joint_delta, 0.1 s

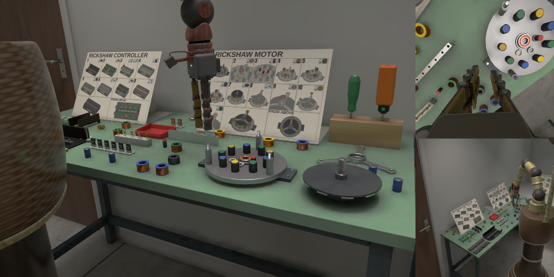R joints 71 31 41 87 -2 21 8, 198 -510 112, -1 -1 -100, -98 -21 1, 24. Torso joints 408. Base. Camera -678 -414 361, 94 -11 -32, -13 -99 -5

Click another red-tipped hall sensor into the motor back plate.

R450501512510516481575500
